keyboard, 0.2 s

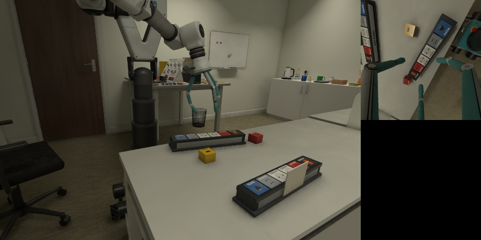R 123 177 744, 27 96 -7, -25 15 96, 99, tips 0 -57 199, 48 28 199, -48 28 199. Camera 337, 1 29 96, 100 -2 0

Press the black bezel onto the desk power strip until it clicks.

> r6 l2
